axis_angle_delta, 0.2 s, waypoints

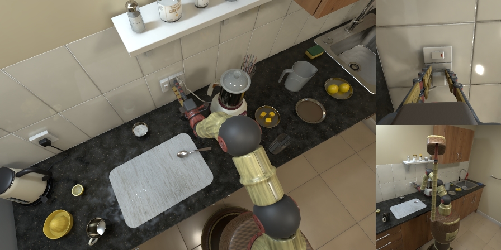R 861 189 190, 97 23 0, 0 0 100, 38. Base. Camera 226 237 1062, 42 -5 -90, -23 -97 -5

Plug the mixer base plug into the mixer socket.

position: 0.0 0.0 0.1; rotation: -0.72 0.69 -0.05 0.1; gripper: 0.1
base: 0.0 0.0 0.0
